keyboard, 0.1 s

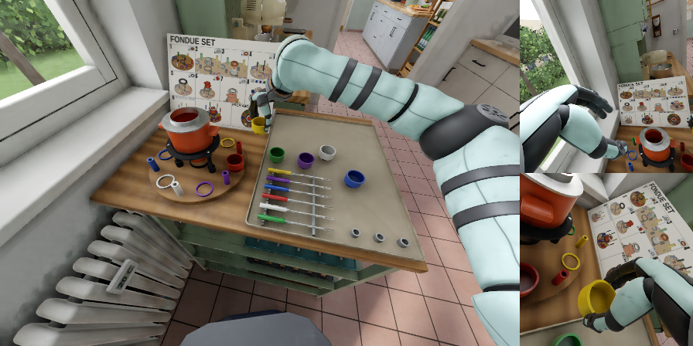R 9 289 437, 0 100 -1, -55 1 84, 45, tips 13 10 105, 18 68 105, 3 67 105. L -254 -62 171, 38 84 40, 42 23 -88, 45, tips 12 -10 104, 20 -67 105, 6 -68 105. Base. Head -6 36. Camera 424, 2 76 65, 100 -3 0

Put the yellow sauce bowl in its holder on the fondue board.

R> a21 f4 w8 q4 x15
